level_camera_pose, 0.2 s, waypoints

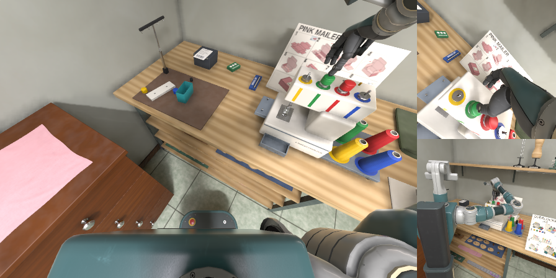R 382 251 416, -1 100 -1, 35 2 94, 48, tips 16 15 125, 24 78 126, 7 78 125, -10 41 66, -21 39 59. Base. Head 0 59. Camera 543, 0 86 52, 100 0 0
R595563354499600499535502594048t500500500i500500500m500500500r500500500l500500500 B500500500 E500500

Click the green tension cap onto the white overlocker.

R595561352500600500535500594049t499500500l500500499
